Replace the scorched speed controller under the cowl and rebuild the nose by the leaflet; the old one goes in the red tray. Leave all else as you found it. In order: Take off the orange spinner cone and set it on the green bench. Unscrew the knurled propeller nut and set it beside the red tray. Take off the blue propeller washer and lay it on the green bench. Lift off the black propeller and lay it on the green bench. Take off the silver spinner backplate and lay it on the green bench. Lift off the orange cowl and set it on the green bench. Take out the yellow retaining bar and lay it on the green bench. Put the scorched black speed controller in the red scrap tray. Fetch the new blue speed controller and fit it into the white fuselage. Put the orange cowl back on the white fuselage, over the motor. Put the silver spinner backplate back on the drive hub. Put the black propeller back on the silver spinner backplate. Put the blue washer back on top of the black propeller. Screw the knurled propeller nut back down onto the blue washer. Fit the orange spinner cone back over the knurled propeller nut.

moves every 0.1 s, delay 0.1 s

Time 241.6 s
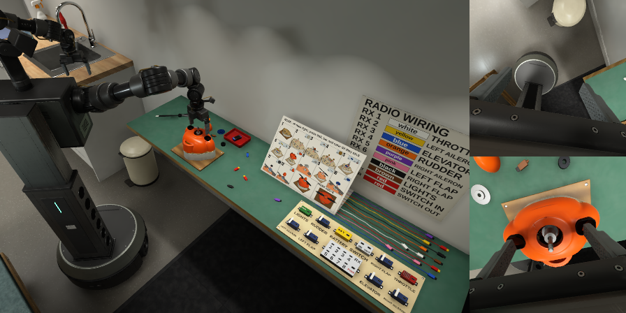C544 R454746554500600500571500430110e424650506 L280713634500600500600500508110e236621585

R517499549500520500460
R511504557500525500460e516515549
R496511558500527499460e513516548
R481518553500526499462e509515543
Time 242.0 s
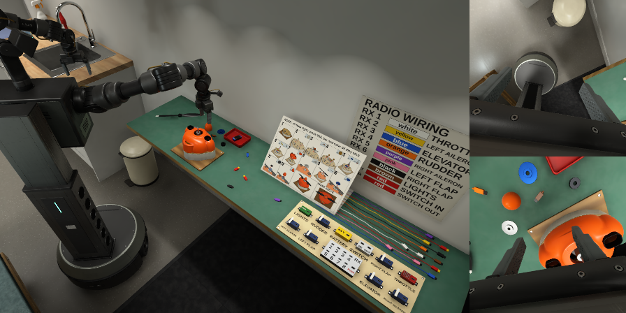C544 R461746575499600500547500412068e431655522 L281713634500600500600500508110e236621585

R467525545500525500500e508520533
R460531535500522500500
R461537526501517499500
R466541519501513500500
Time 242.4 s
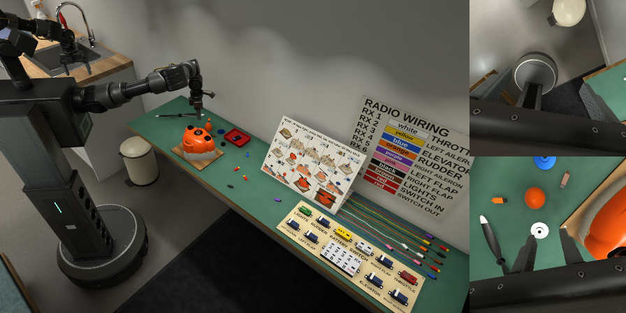C544 R447757593500600499515499401037e435664537 L280713634500600500600500508110e236621585

R478537510500508500500
R489530504500504500500
R497516500
hold
